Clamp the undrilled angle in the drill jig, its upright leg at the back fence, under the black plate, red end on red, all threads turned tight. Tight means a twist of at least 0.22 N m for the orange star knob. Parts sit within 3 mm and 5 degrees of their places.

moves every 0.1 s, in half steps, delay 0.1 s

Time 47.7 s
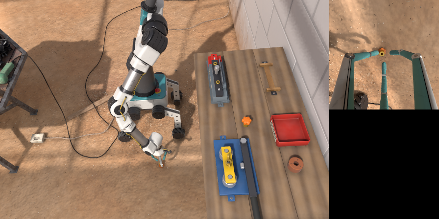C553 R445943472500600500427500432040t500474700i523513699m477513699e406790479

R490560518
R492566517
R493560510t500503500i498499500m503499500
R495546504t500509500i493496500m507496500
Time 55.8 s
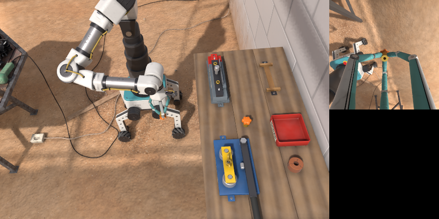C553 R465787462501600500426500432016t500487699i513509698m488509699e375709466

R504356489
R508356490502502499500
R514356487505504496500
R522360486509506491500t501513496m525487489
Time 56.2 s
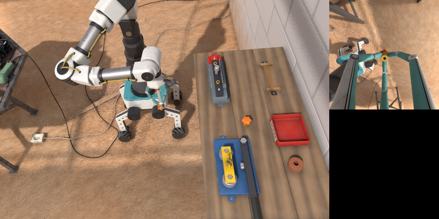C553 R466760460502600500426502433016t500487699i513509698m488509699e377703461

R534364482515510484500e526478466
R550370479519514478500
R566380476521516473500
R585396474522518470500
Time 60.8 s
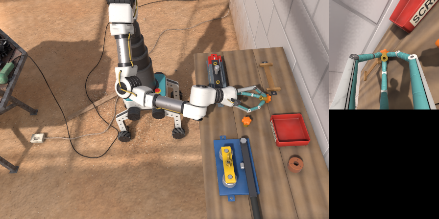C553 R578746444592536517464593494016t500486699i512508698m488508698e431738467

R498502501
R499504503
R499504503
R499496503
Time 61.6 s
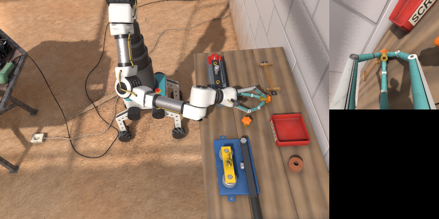C553 R578747444592536517464593494016t500486699i513507698m488507698e431738467

hold
Rt501514495i478489491m523489490
Rt500507498i489494496m511495496
Rt500499500i500500501m500500501
R499494503i501500500m499500500
Rt500498500i501501500m499501500
Rt500498500i501501499m499501499
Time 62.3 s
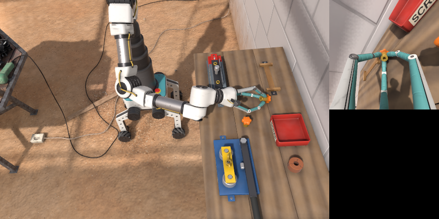C553 R578747444592536517464593494020t500484699i514508699m485508699e431738467

Rt500497500i502501500m498502500
Rt500490500i509505500m492505500
R496496502t500488500i511506500m489506500
Rt500490500i509505500m491505500
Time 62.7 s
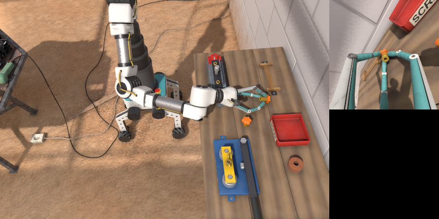C553 R578746444592536517464593494033t500477699i520512699m481512699e431738467

hold
Ri501500501
hold
hold
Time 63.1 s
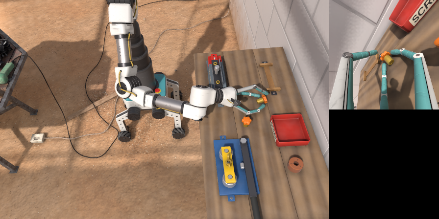C553 R578746444592536517464593494048t500470699i526515699m474515699e431738467

hold
R489488501m500500501
R478478499
R468460497499500507500
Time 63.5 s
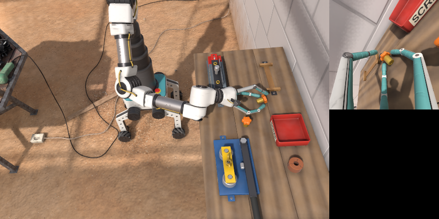C553 R578746444592536517464593494047t500470699i526515700m474515699e431738467

R463450497497498517500
R475444498493498534500
R488450503490496551500
R504456505489496562500
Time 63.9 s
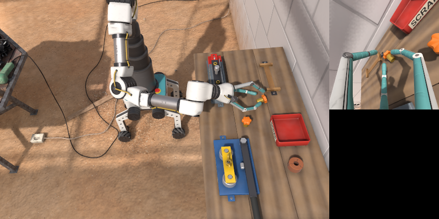C553 R573739443587547517454588491047t500470699i526515700m474515700e428725454

R513464505488496565500
R515472504488496560500e595356424
R515476504489496553500e597372447
R514480502489498549500e594390466
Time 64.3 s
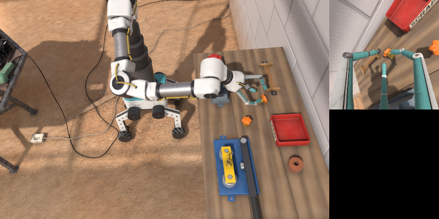C553 R574736444568572515430569485047t500470699i526515700m474515700e438706442

R513484500491498542500e589418483
R513486499491500537500
R514488502491498537500
R519486507491498542500
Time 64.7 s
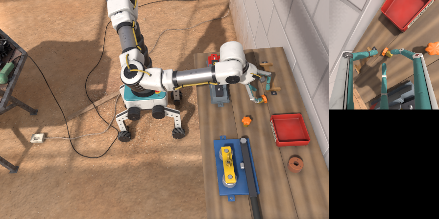C553 R575735443545589511413546480047t500470699i526515700m474515700e457690439

R524486509490496544500
R527486510490496544500
R525488511488496545500
R525492511489498543500
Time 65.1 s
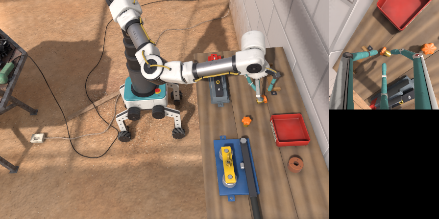C553 R577735443521598506405522476047t500470699i526515700m474515700e478689447

R520498511488498536500
R514504507492498526500
R504506505
R499504503
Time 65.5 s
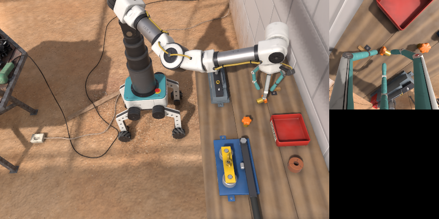C553 R579736444501600501403501474047t500470699i526515700m474515700e492685455

R497502503498500501500
hold
hold
hold
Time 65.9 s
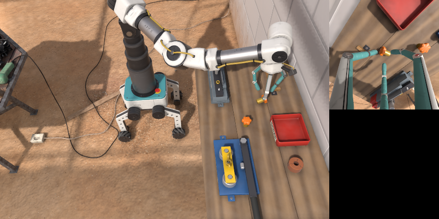C553 R579736444500600500403500474047t500470699i526515700m474515700e492685455

R498506501500500504500
R500518500497498508500
R503530501496498515500
R503538503493496519500
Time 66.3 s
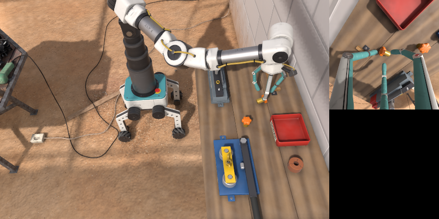C553 R579738444497600499404497474047t500470699i526515700m474515700e495684457

R502542505495496518500
R500544504496496515500
R499536503
R497526503
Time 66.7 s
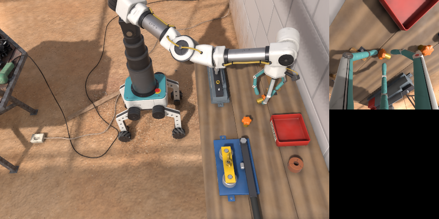C553 R580745444488599497405488472047t500470699i526515700m474515700e499684461

R496514502
hold
hold
Rt500502501i497499500m503498500
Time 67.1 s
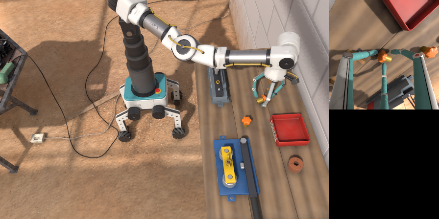C553 R580749444486599496405486472047t500470699i526515700m474515700e500685463

Rt500507501i492496500m508495500
Rt500511500i489494500m511494500
Rt500513500i489494500m511494500
Rt500504499i497498499m504498499
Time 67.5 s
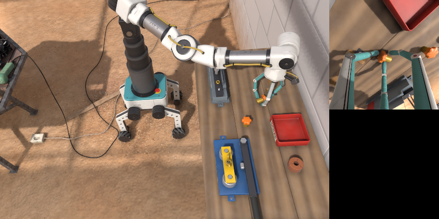C553 R580749444487599496405486472033t500477700i519511700m481511700e500685463

Rt500508497i490494496m510494496
Rt500513495i482489492m517490492
Rt500515494i479488491m520489491
Rt500514495m519490492
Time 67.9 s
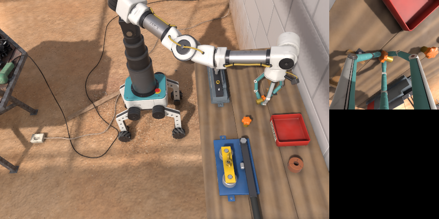C553 R580749444487599496405486472021t500483698i515508699m486508698e500685463

Ri480490492
Rt500512496
Rm519491493
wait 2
R497484503
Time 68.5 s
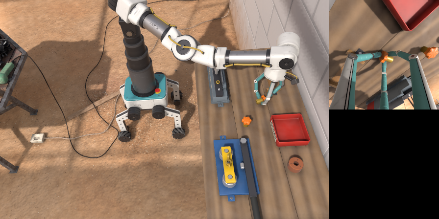C553 R580749444487599496405486472020t500484698i515508699m486508698e500685463

R497470503
R497452503
R496444502
R496448502t500513496i478489491m521491492
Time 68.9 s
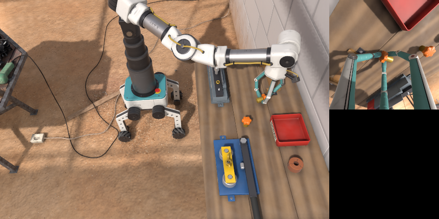C553 R580746444487599496405486472020t500484698i515508699m486508698e500683462

R496462502t500514495i476489490m522490491
R497476503
hold
Rm523490491
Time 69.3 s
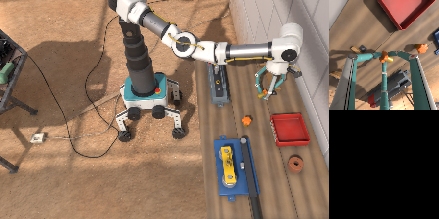C553 R580739444487599496405486472020t500485697i515509699m486508698e501680462

hold
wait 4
R492498502500502491500e484522490
R487498501502502481500t500513496i475489490m523491491e458536471
R482500499506502471500
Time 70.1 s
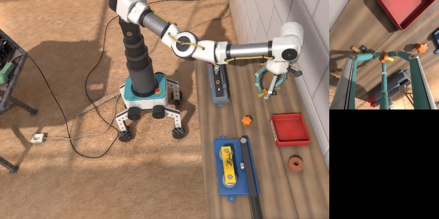C553 R580739444487599496405487472020t500485697i515509699m486508698e500681462

R479498498509502463500
R480498500509502458500
R480498500509502458500
R481498502509502456500
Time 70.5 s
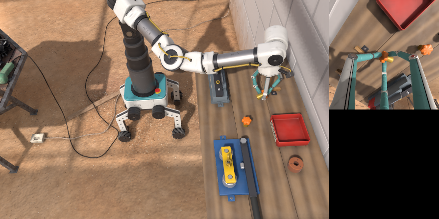C553 R578740444506600500404506473020t500485697i515509699m486508698e487689452

R481498502511500457500
R481500502510500456500
R483500501510500456500
R483502501509502456500i475490489m524492491e390512471
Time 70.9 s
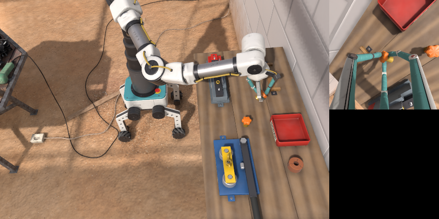C553 R577740444530595506408531474020t500485697i515509699m486509698e468693443

R483502501509502458500e393514478
R484502503509502458500e398520488
R484504503509502456500
R486506502510502454500
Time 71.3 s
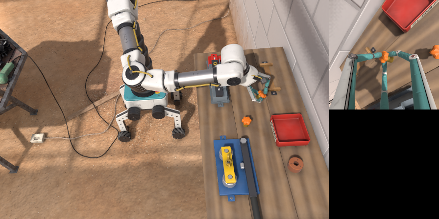C553 R577740444553584510419554478020t500486697i515509699m487509698e450694438

R483508501510502454500
R483510497510502454500
R483510497508502455500
R484512499508502455500
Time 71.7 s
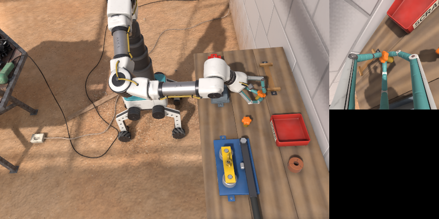C553 R576740445573567515435574482020t500486697i515509699m487510698e435704441

R485514500507502457500t500511497i474491490m524490491
R489514501504502465500
R494512501503502477500
R496508502
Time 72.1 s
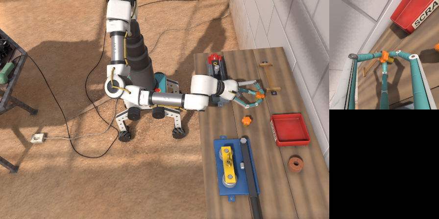C553 R575741444587547517455588487020t500486698i515510699m486510699e426722452

hold
hold
hold
hold
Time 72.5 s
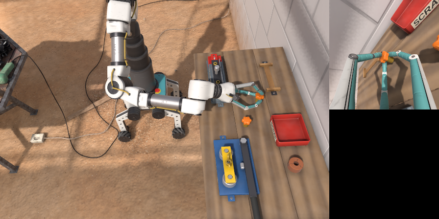C553 R575743444589543516459590487020t500486698i515510699m486510699e425726455

R499502503
R497506503
R497506503
R497504503t501510497i474490489m525491490
R498504501
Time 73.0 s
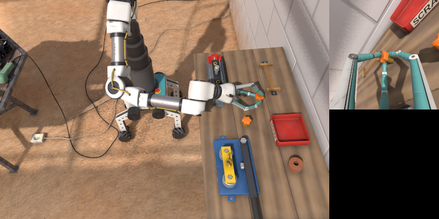C553 R575744444589543516459590487020t500486698i515510699m486510699e425726456

hold
R499502503
R497502503
R497504503
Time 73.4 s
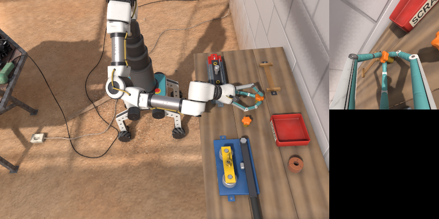C553 R575745444589543516459590487020t500486698i515510699m486510699e425727456

hold
R499500503
R499498503
hold
Rt501509497
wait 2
Rt500505499i486495496m513496496
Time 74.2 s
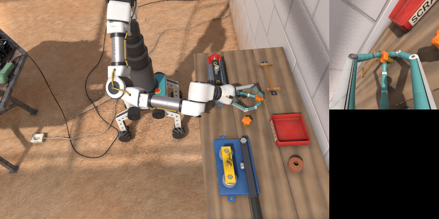C553 R575746444589543516459590487020t500486698i515510698m486509699e425727457

R499496503t500501500i500500501m501500500
Rt500499500i501501500m499501500
Rt500499500i501501500m499501500
Rt500498500i501501499m499501500
